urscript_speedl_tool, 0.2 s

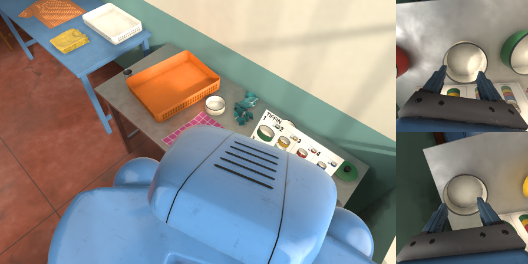R 489 1192 347, 0 100 0, -71 0 70, 68. L 318 1192 538, 0 100 0, -53 0 85, 69. Base. Camera 1298, 0 81 58, 100 1 0

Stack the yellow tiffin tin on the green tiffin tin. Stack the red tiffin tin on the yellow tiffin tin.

speedl(in_tool([0.002, 0.030, 0.138, 0.00, 0.00, -0.10]), a=5) # right
rq_move(71) # right
speedl(in_tool([0.010, 0.037, 0.138, 0.00, 0.00, -0.07]), a=5) # left
rq_move(67) # left
set_base([0.000, 0.000, 0.00])
